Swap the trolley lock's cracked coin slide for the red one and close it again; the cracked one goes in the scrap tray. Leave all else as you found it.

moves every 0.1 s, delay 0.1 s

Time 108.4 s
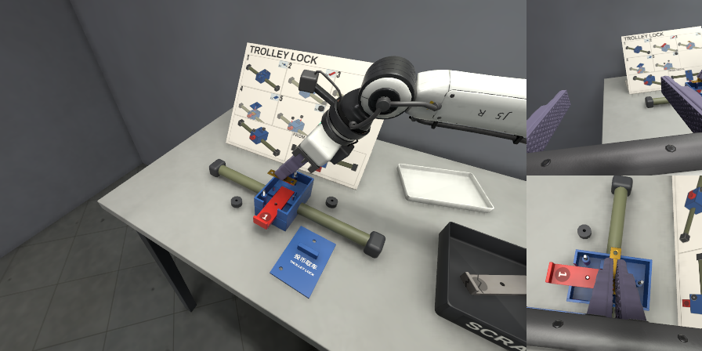C543 R509586345456584531556499583005e606528289 L393546316554507584584497446128e385589208

R500510499
hold
hold
hold
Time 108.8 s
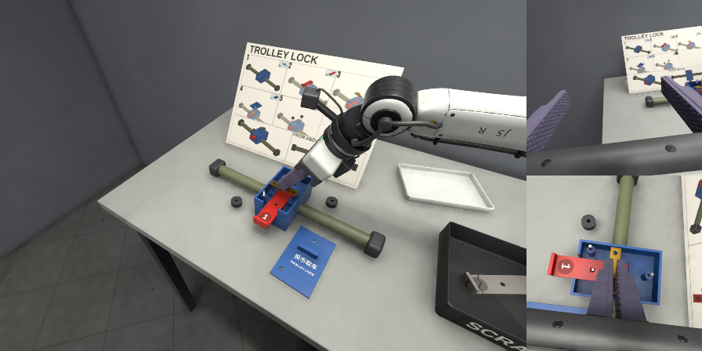C543 R510595342455584530556500583005e607534289 L393550314554507584584497446128e386593207

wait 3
R500499501
hold
R500500500
hold
hold
R500502500
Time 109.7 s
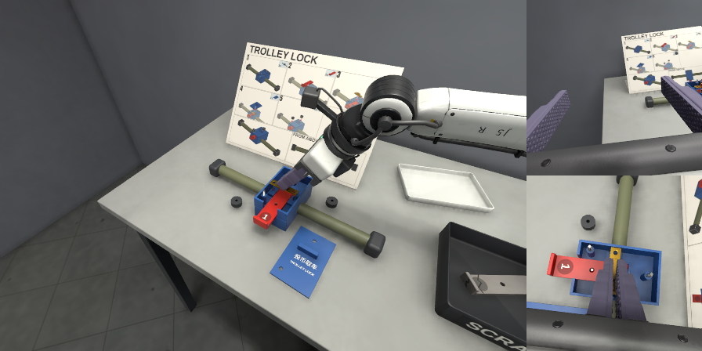C543 R510595343455584530556500583005e607534289 L393550314554507584584497446128e386593207

R500504500
R500505500
R500506499
R500506499
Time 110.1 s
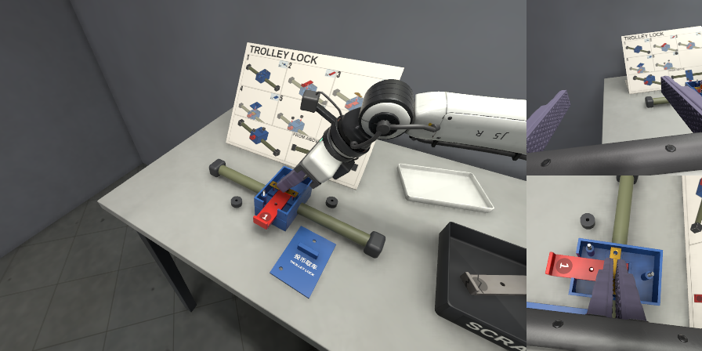C543 R510597343455584530556500583005e607535289 L393550314554507584584497446128e386593207

R500506500
R500506500
R500506500
R500505500
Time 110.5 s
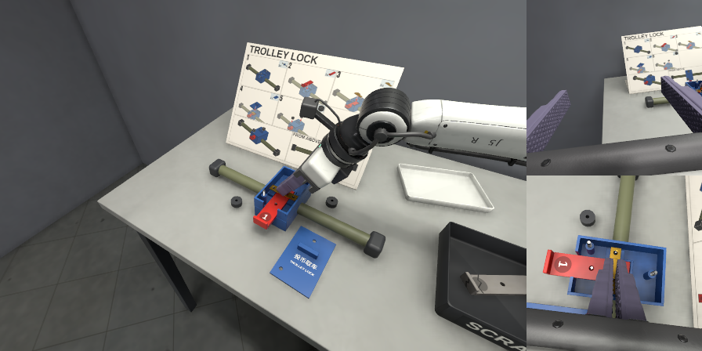C543 R510599342455584530556500583005e607536289 L393550314554507584584497446128e386593207

R500504500
hold
hold
R500500500500500500515
hold
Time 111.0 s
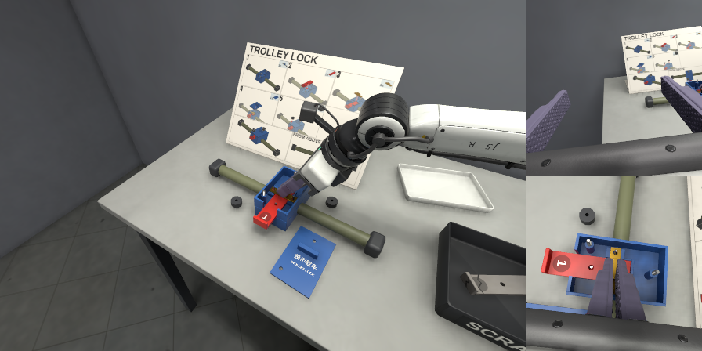C543 R510601342455584530556500583005e607537289 L393550314554507584584497446128e386593207

hold
hold
R500499500
R500490500
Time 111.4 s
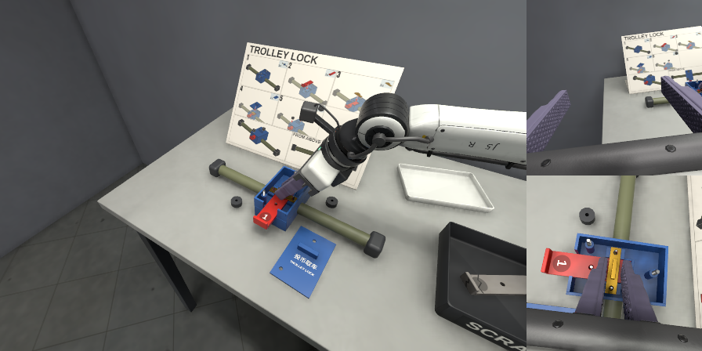C543 R510601342455584530556500583020e607537289 L393550314554507584584497446128e386593207

R500480499500502500539
R503476492499514499500
R507477484498527499500
R510483478499536499500
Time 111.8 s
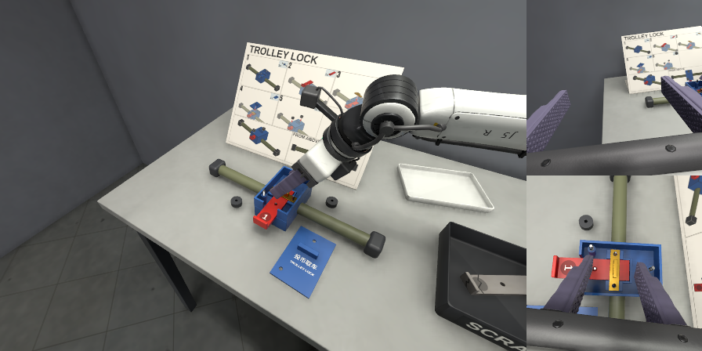C543 R511593340461585535567500574059e607534288 L393550314554507584584497446128e386593206

R512492474498540499500
R512499471498542499500
R513505469497546499500
R514510466497549500500
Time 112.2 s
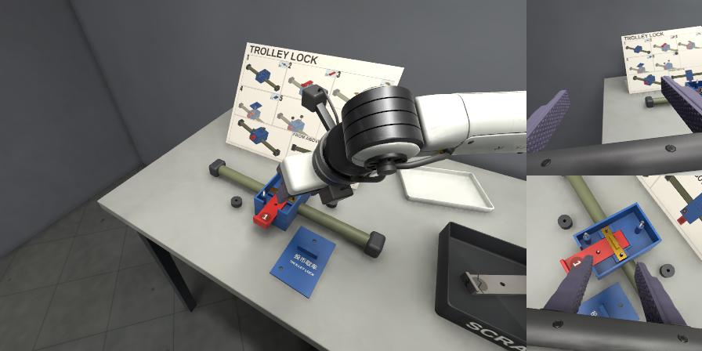C543 R516589328488586549597500523059e601527292 L393550314554507584584497446128e386593207

R514518465497551500500e451501522
R513525466497550500500e451493517
R509528476497536500500e465494510
R505526488499518500500e482502505
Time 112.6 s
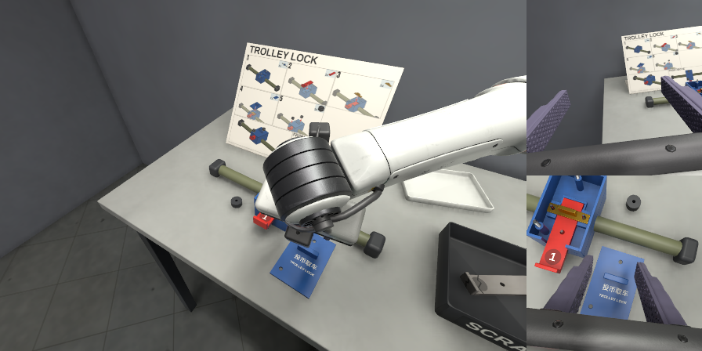C543 R522598314522588542588500453059e581526300 L393551314554507584584497446128e386593206

R502518495e495507503
hold
hold
hold
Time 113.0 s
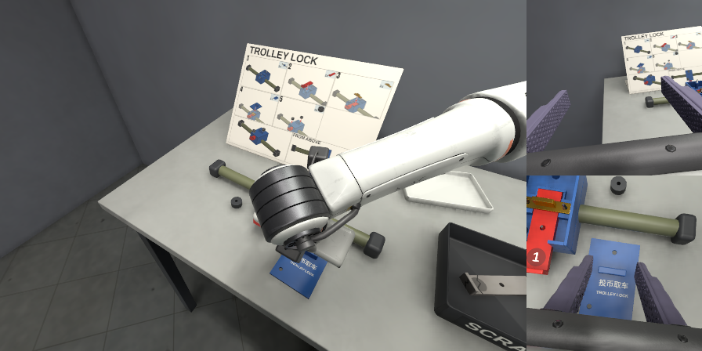C543 R523604312526588539584500445059e576527302 L393551314554507584584497446128e386593206

R500505501
R500510501500501500500
R500514500
R499516500
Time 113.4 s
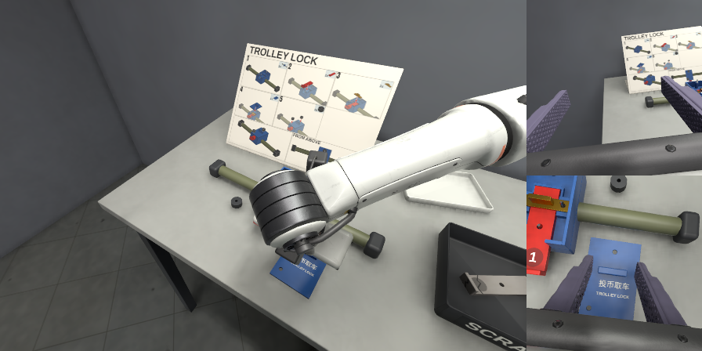C543 R523607313526588539583500444059e576529302 L393551314554507584584497446128e386593206

R499513500
R500508500
R500504500
hold
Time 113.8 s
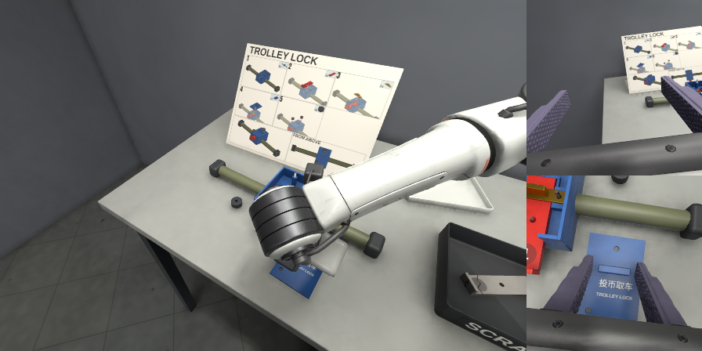C543 R523612313526588539583500444059e575532303 L393551314554507584584497446128e386593206

hold
R500500500500500500479
hold
hold
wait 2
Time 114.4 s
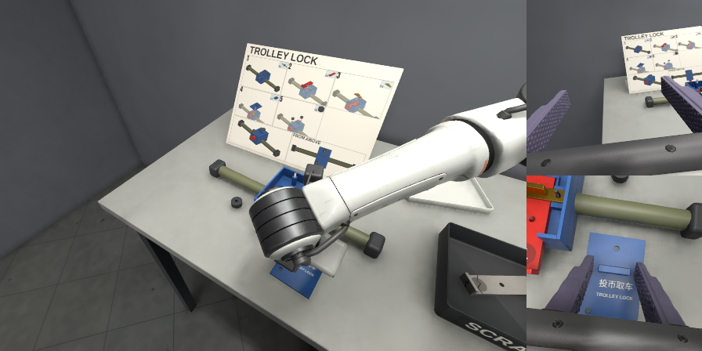C543 R523612313526588539583500444046e575532303 L393551314554507584584497446128e386593206

hold
R500498500
R500492500500500500492
R500484500
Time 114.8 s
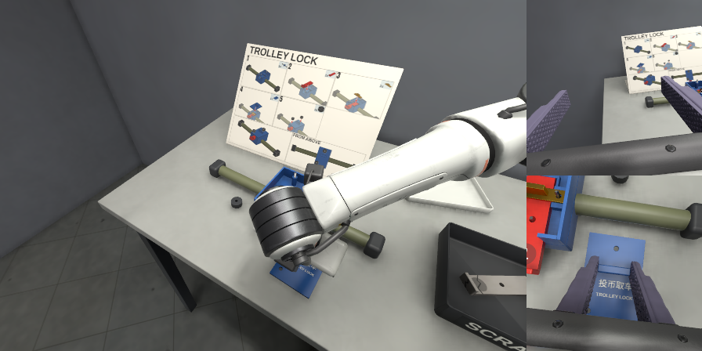C543 R522611313526588539583500444043e575532303 L393551314554507584584497446128e386593206

R500473499
R500465499
R500461500e505473494
R500463501e503465491
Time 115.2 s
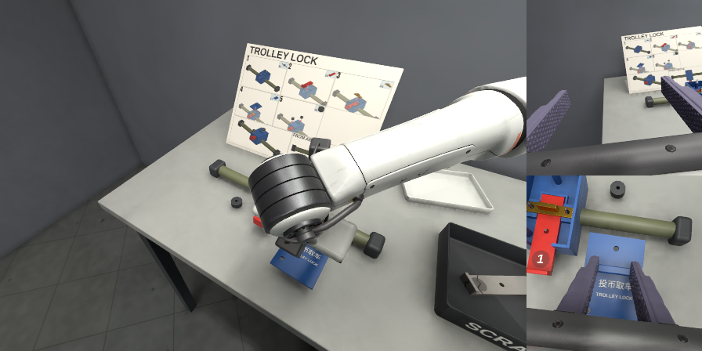C543 R523599312526588539583500445043e577526302 L393551314554507584584497446128e386593206

R500472501e502472492
R500482500e501484495
R500492500
hold
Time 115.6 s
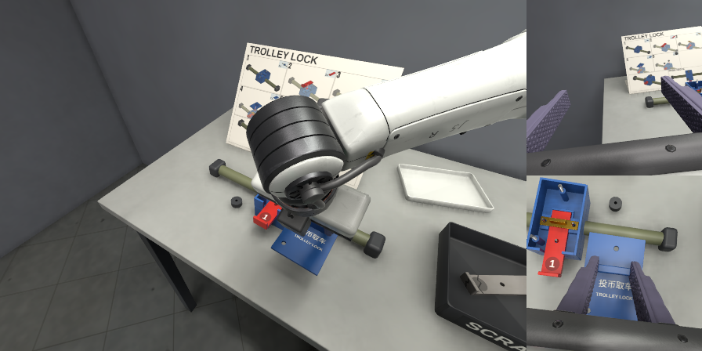C543 R523588313526588539583500444043e578515299 L393550314554507584584497446128e386593207

R500500500
hold
R500500501
R498499509
R495497520
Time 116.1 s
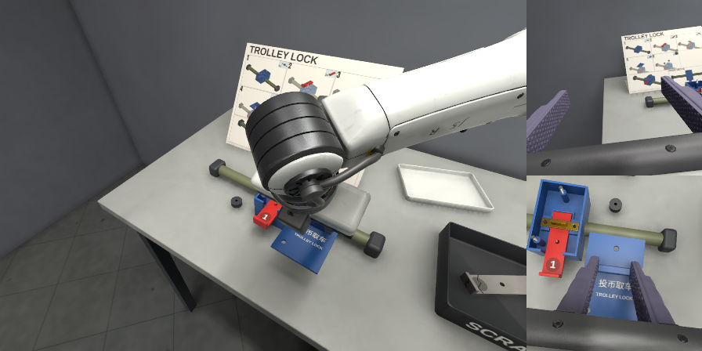C543 R522587313526588539583500444043e578514298 L393551314554507584584497446128e386593207

R492494533
R490493543
R489493548
R488495549
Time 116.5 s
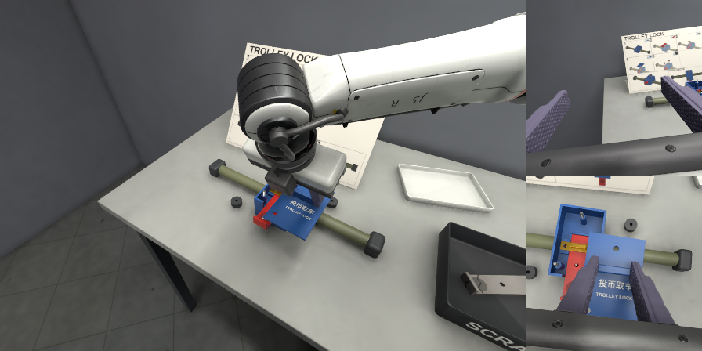C543 R519585328527589538583499444043e576515299 L393551314554507584584497446128e386593207

R489500546
R491506539
R495511524
R498515509
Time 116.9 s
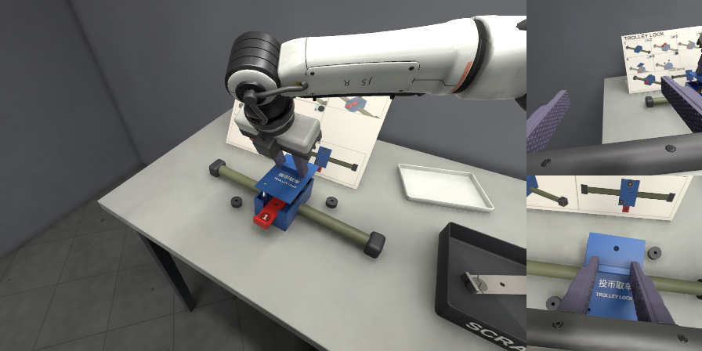C543 R514586347527588538583499444043e569518301 L393551314554507584584497446128e386593206

R499511501
hold
hold
hold
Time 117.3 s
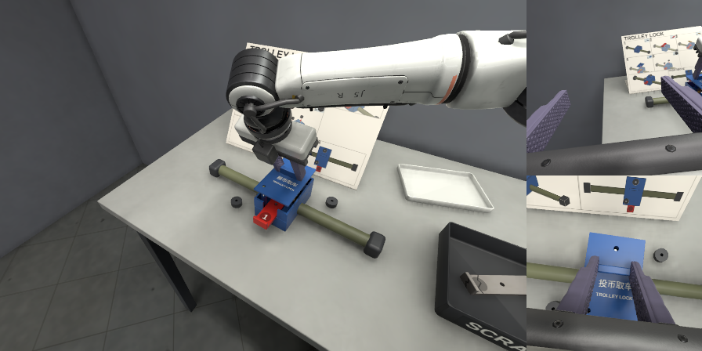C543 R514590347526588539583500444043e569520302 L393551314554507584584497446128e386593206

R500500500
R500502501
R500504501500501500500
R500505500
R500505500
R500506500
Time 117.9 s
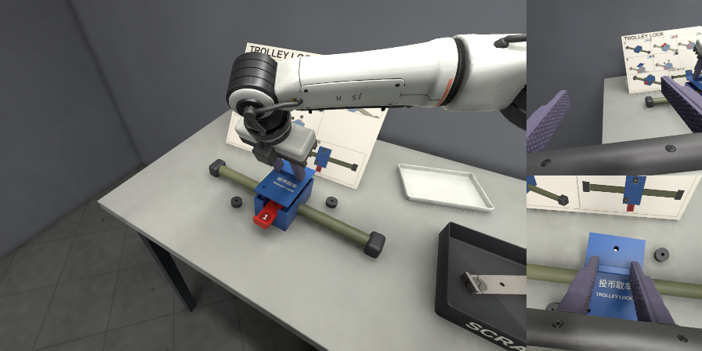C543 R514591348527588539583500444043e568521302 L393551314554507584584497446128e386593207

R500506500
R499505499
R500505499
R500506500
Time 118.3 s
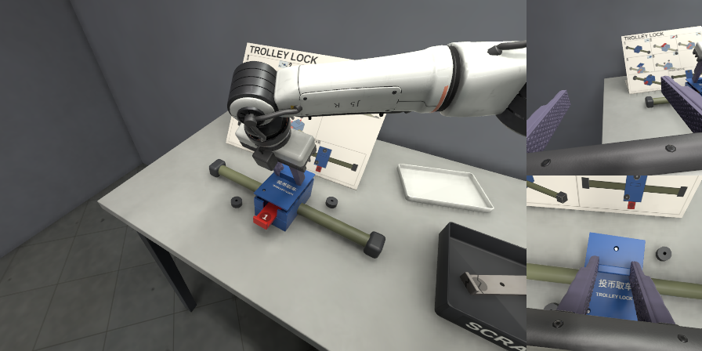C543 R514594348526588539583500444043e568522302 L393551314554507584584497446128e386593207

R500506500
R500505500
R500503500
hold
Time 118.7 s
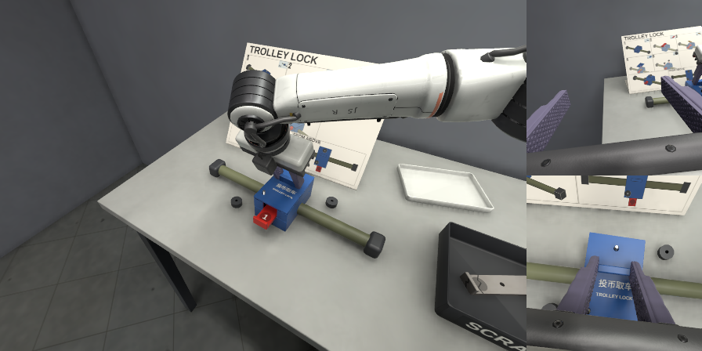C543 R514596347527588539583500444043e568524303 L393551314554507584584497446128e386593207

hold
R500501500500500500516
hold
hold
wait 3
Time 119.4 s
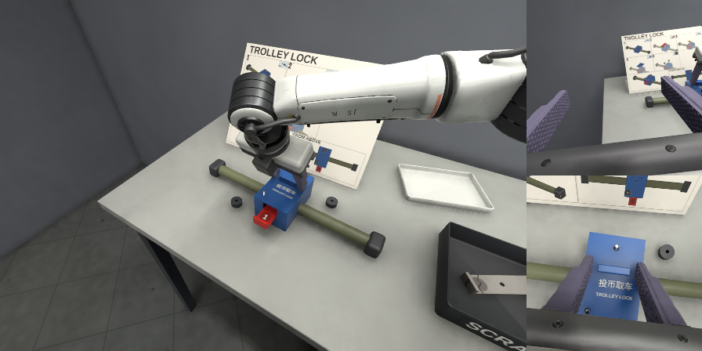C543 R514597348527588539583500444059e568524303 L393551314554507584584497446128e386593207

R500494500
R500486500
R503479500498491501480e514486495
R509478500495477502500
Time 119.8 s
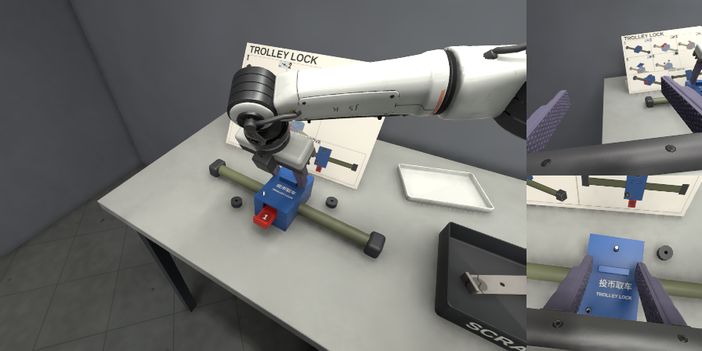C543 R514594347526588539583500444059e568523302 L393551314554507584584497446128e386593206

R515483500492465503500
R518493498489457503500
R520501497489453501500
R521505496489452499500
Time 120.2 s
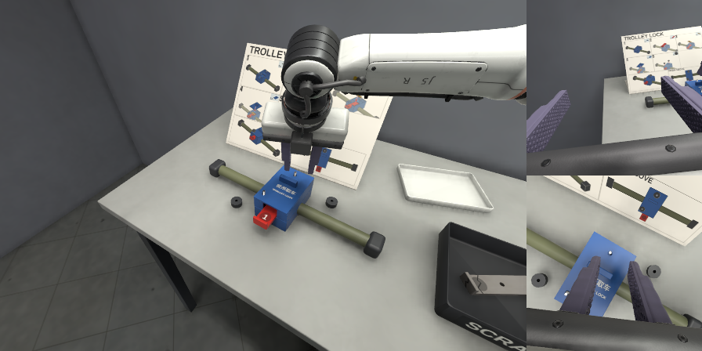C543 R520587347505593536599500488039e587520297 L393551314554507584584497446128e386593207

R522508496489453497500
R522511496490453495500
R522514495491452493500
R522515496492452491500
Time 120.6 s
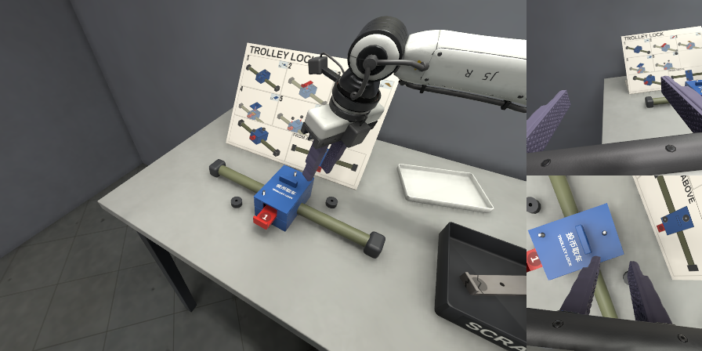C543 R529590345488598517583500556039e600527293 L393551314554507584584497446128e386593207

R521518496494452490500
R519522497496453490500e494505504
R515524498498464492500
R508523500499481495500
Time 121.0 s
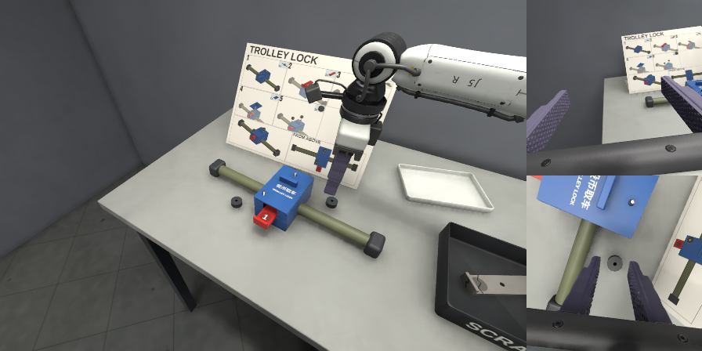C543 R538598344496600501526500597039e598530294 L393551314554507584584497446128e386593207

R503517500500493498500
R501508500
hold
hold
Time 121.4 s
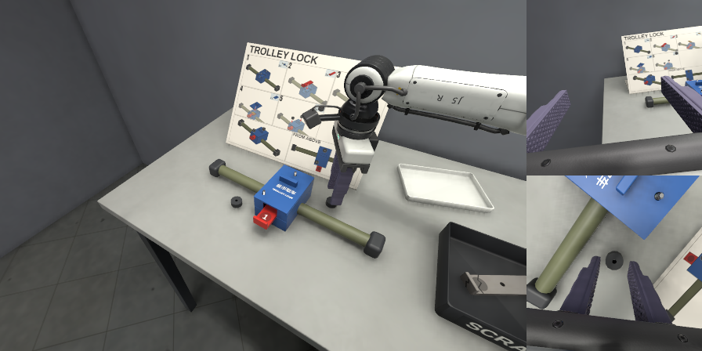C543 R541605344500600500508500600039e598533295 L393551314554507584584497446128e386593206

R500506500
R500512500
R500515500
R500515501
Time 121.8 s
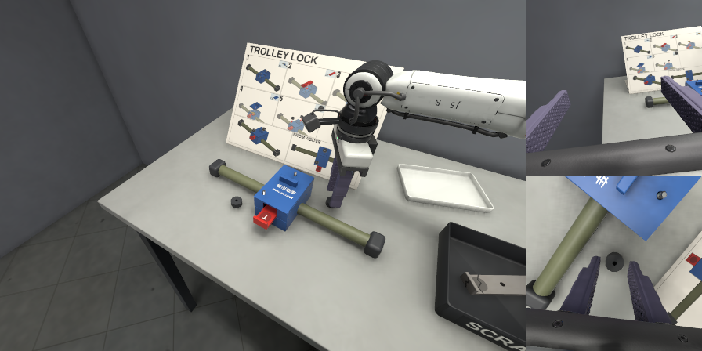C543 R541604344500600500509500600039e597530295 L393546316554507584584497446128e385589208

R499512501
R499508500
hold
R501501500
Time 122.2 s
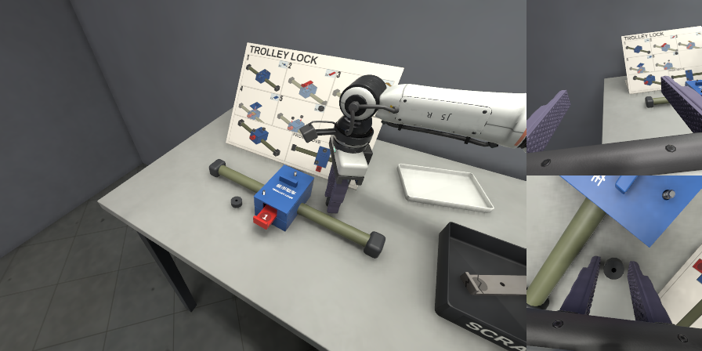C543 R540613344500600500508500600039e597536295 L393551314554507584584497446128e386593207

R501500500500500500484
hold
hold
hold
hold
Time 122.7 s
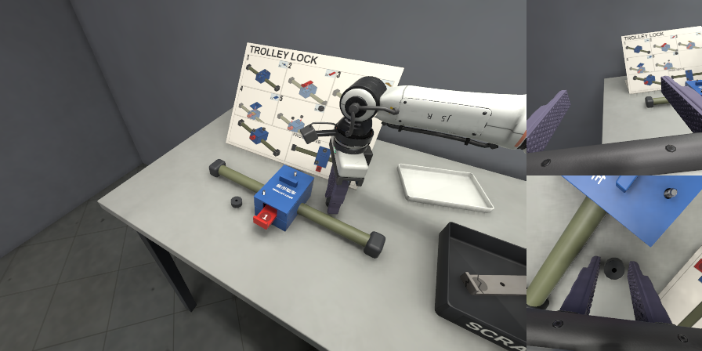C543 R540613344500600500508500600035e597536295 L393551314554507584584497446128e386593207

hold
R500499500
R500493500500500500494
R500484500
R500475500
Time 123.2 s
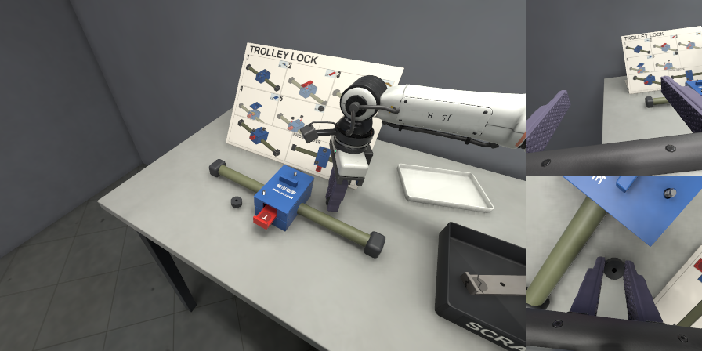C543 R541612344500600500508500600027e597536295 L393551314554507584584497446128e386593207

R499470500
R500471500
R500477499
R500487500
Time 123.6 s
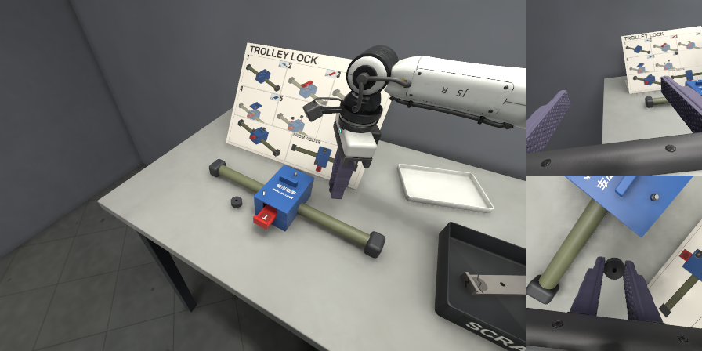C543 R540600344500600501508499600027e598531294 L393551314554507584584497446128e386593207

hold
R500500500
hold
R500500500
hold
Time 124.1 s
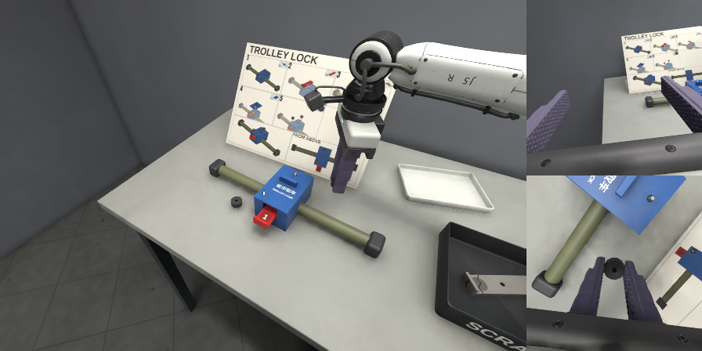C543 R540597344500600500508500600027e597529294 L393551314554507584584497446128e386593207

R499495501500496500500
R497486502500490500500
R492479504500478500500
R486476507500462500500
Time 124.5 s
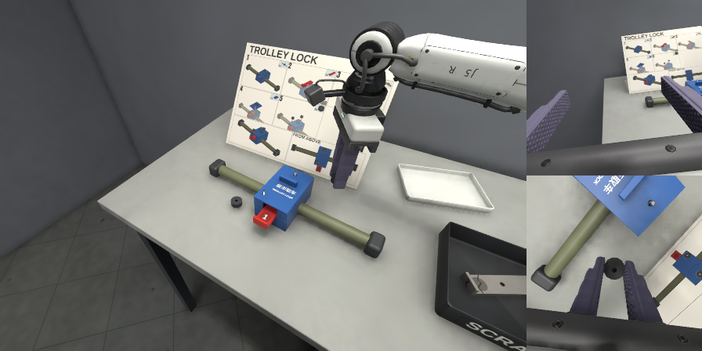C543 R540593344500600500497500600027e597528295 L393550314554507584584497446128e386593207

R481477511500451499500e477489509
R477480513500447499500e472490510
R474485514500447500500e469495511
R472489516500447500500e466497510
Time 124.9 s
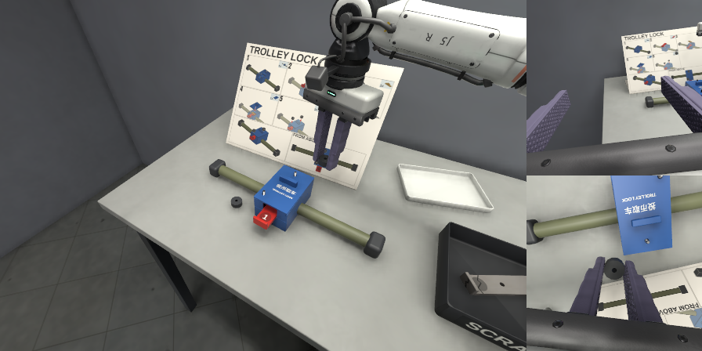C543 R531584349500600500431500572027e587524298 L393551314554507584584497446128e386593207

R472498516501448500500
R474508514501450500500
R481517510501462500500
R491522506501481500500
